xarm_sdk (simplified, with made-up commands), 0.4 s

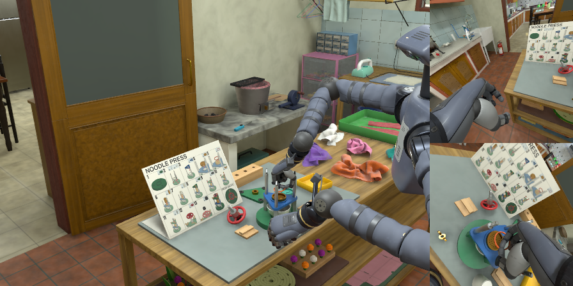R 487 -159 153, -22 -9 -97, 95 -25 -19, 0, tips 18 39 106, 19 52 108, 7 44 64, -10 42 58, -22 41 52. L 441 301 234, 7 -42 -91, -99 -17 0, 15, tips 15 -26 124, 15 -68 125, 7 -43 74, -10 -40 66, -22 -39 59. Base. Camera 317 1412 978, 25 -89 -37, -97 -26 -3
right.set_servo_cartesian([486.9, -159.0, 152.8, -169.1, 7.8, 76.6])
right.set_gripper_position(0)
right.move_thumb(17.6, 39.1, 106.2)
right.move_index(19.0, 52.5, 107.9)
right.move_middle(6.9, 44.4, 64.2)
right.move_ring(-10.4, 41.5, 57.8)
right.move_little(-21.6, 40.8, 52.4)
left.set_servo_cartesian([441.3, 300.7, 234.3, 179.9, -25.0, -80.0])
left.set_gripper_position(133)
left.move_thumb(15.0, -25.6, 124.1)
left.move_index(15.2, -68.0, 125.5)
left.move_middle(6.6, -43.5, 73.7)
left.move_ring(-9.6, -39.9, 66.1)
left.move_little(-21.6, -39.1, 59.2)
base.move(0.0, 0.0, 0.0)

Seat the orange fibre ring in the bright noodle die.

right.set_servo_cartesian([486.8, -160.8, 136.7, -168.3, 6.6, 76.3])
right.move_thumb(18.3, 42.5, 104.0)
right.move_index(19.8, 48.8, 105.6)
right.move_ring(-10.2, 41.4, 57.9)
right.move_little(-21.2, 40.8, 52.3)
left.set_servo_cartesian([441.0, 300.6, 234.4, 179.9, -25.0, -80.0])
left.set_gripper_position(135)
left.move_thumb(15.3, -26.0, 123.9)
left.move_index(15.3, -67.5, 125.3)
left.move_middle(6.6, -43.5, 73.9)
left.move_ring(-9.7, -39.9, 66.1)
left.move_little(-21.4, -39.1, 59.3)
base.move(-0.1, 0.0, 0.0)
